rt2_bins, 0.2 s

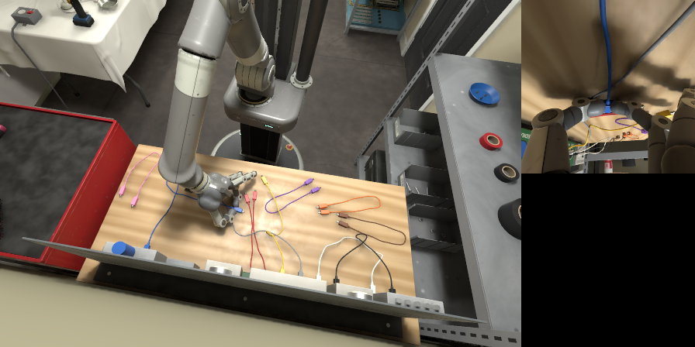R 505 80 857, -5 50 -87, -100 1 7, 6, tips 0 -16 157, 30 124 158, 0 13 160, -30 127 155. Base. Camera 760 216 1666, -45 -11 -89, -30 95 3

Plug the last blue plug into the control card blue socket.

0 130 129 146 129 124 120 255 128 128 128 128 128 128 128 128 128 128 128 128 128 128 128
